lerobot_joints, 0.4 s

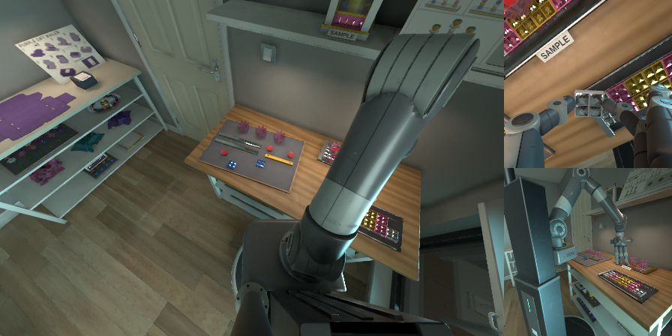R joints 16 28 -34 121 14 44 76, 377 -320 117, 1 0 -100, -91 -42 -1, 42, tips 0 -32 175, 30 103 174, 0 33 177, -30 94 176. Torso joints 770. Camera 9 157 825, 53 0 -85, 1 -100 0
{"j1.pos": 16.0, "j2.pos": 27.9, "j3.pos": -33.9, "j4.pos": 121.3, "j5.pos": 14.4, "j6.pos": 43.9, "j7.pos": 76.3, "grip.pos": 28, "thumb_x.pos": 0.0, "thumb_y.pos": -32.1, "thumb_z.pos": 175.4, "index_x.pos": 30.3, "index_y.pos": 102.6, "index_z.pos": 173.6, "middle_x.pos": 0.0, "middle_y.pos": 33.1, "middle_z.pos": 177.5, "ring_x.pos": -30.3, "ring_y.pos": 93.9, "ring_z.pos": 175.9, "t1.pos": 770.4}

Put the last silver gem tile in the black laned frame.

{"j1.pos": 32.7, "j2.pos": 29.0, "j3.pos": -29.5, "j4.pos": 117.5, "j5.pos": 11.0, "j6.pos": 45.6, "j7.pos": 54.7, "grip.pos": 18, "thumb_x.pos": 0.0, "thumb_y.pos": -21.6, "thumb_z.pos": 172.6, "index_x.pos": 30.3, "index_y.pos": 107.8, "index_z.pos": 170.1, "middle_x.pos": 0.0, "middle_y.pos": 15.1, "middle_z.pos": 172.7, "ring_x.pos": -30.3, "ring_y.pos": 94.0, "ring_z.pos": 175.8, "t1.pos": 769.4}
